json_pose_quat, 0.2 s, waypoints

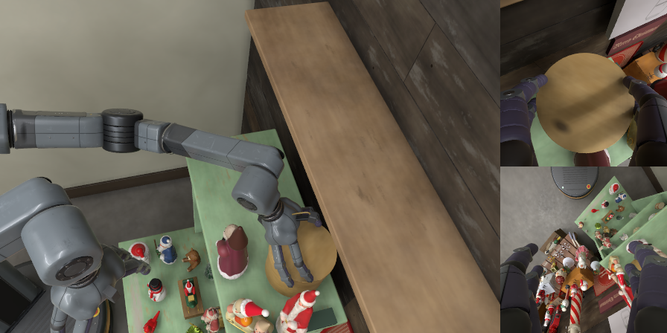R 608 92 1435, 0 0 -100, 0 100 0, 151, tips 22 -87 176, 22 87 176, -22 87 176, -22 -87 176. L 870 474 1233, 55 16 -82, 28 -96 0, 130, tips 22 77 179, 22 -72 178, -22 -88 173, -22 95 170. Camera 885 4 2235, -21 51 -84, 87 49 8
{"right": {"position": [0.608, 0.092, 1.435], "rotation": [0.001, 0.000, -1.000, 0.000], "gripper": 0.151, "thumb": [0.022, -0.087, 0.176], "index": [0.022, 0.087, 0.176], "middle": [-0.022, 0.087, 0.176], "ring": [-0.022, -0.087, 0.176]}, "left": {"position": [0.870, 0.474, 1.233], "rotation": [0.042, -0.945, -0.136, -0.296], "gripper": 0.130, "thumb": [0.022, 0.077, 0.179], "index": [0.022, -0.072, 0.178], "middle": [-0.022, -0.088, 0.173], "ring": [-0.022, 0.095, 0.170]}}

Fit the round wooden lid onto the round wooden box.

{"right": {"position": [0.608, 0.091, 1.434], "rotation": [0.000, 0.000, -1.000, 0.000]}, "left": {"position": [0.869, 0.474, 1.228], "rotation": [0.043, -0.940, -0.136, -0.309], "gripper": 0.115, "thumb": [0.022, 0.051, 0.182], "index": [0.022, -0.023, 0.177], "middle": [-0.022, -0.045, 0.179], "ring": [-0.022, 0.046, 0.179]}}
